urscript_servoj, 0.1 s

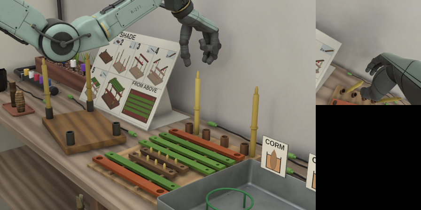R joints 8 46 71 1 -81 -2, 837 -82 260, 0 0 -100, 99 -11 0, 52, tips 19 21 148, 31 92 150, 8 92 150, -13 48 80. Torso joints 756. Base. Camera -71 -1100 585, 56 76 -33, 80 -60 -1
servoj([0.1388, 0.8052, 1.2449, 0.0198, -1.4075, -0.0268])
rq_move(139)
set_thumb([0.019, 0.021, 0.148])
set_index([0.031, 0.092, 0.150])
set_middle([0.008, 0.092, 0.150])
set_ring([-0.013, 0.048, 0.080])
set_torso([0.756])
set_base([0.000, 0.000, 0.0000])

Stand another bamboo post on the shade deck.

servoj([0.1380, 0.7990, 1.2420, 0.0187, -1.3971, -0.0270])
rq_move(146)
set_thumb([0.019, 0.024, 0.148])
set_index([0.031, 0.090, 0.150])
set_middle([0.008, 0.090, 0.150])
set_ring([-0.013, 0.048, 0.079])
